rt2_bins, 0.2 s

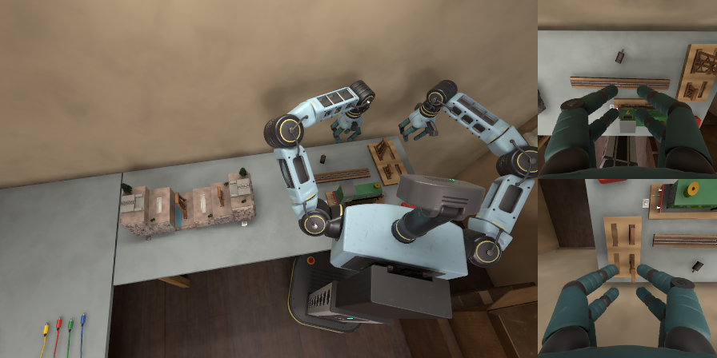R 516 -98 1110, 0 0 -100, -35 94 0, 24, tips 19 -20 131, 19 20 131, -19 20 131, -19 -20 131. L 459 159 1110, 0 0 -100, 35 -94 0, 24, tips 19 20 131, 19 -20 131, -19 -20 131, -19 20 131. Base. Camera -225 324 1986, 45 8 -89, 20 -98 0

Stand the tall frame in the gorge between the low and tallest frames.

0 140 136 112 128 128 128 200 128 128 128 128 128 128 128 128 128 128 128 128 127 127 105 128 128 128 200 128 128 128 128 128 128 128 128 128 128 128 128 128 128 128
